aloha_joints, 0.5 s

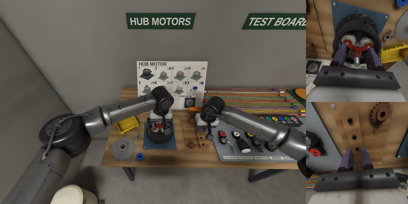R joints 82 42 -92 88 -96 82 -134, 582 -255 54, 0 0 -100, 1 100 0, 24. L joints 86 7 -89 71 86 -89 65, 580 -35 108, 0 0 -100, 0 100 0, 54. Torso joints 319. Base. Head 0 46. Camera 241 0 610, 70 0 -72, 0 -100 0
[1.496, 0.116, -1.557, 1.248, 1.500, -1.554, 1.132, 0.57, 1.429, 0.740, -1.606, 1.528, -1.670, 1.435, -2.332, 0.26, 0.319, 0.000, 0.000, 0.000, 0.000, 0.801]

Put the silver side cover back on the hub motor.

[1.539, 0.139, -1.522, 1.284, 1.530, -1.608, 1.160, 0.57, 1.428, 0.740, -1.606, 1.529, -1.670, 1.435, -2.331, 0.26, 0.319, 0.000, 0.000, 0.000, 0.000, 0.800]
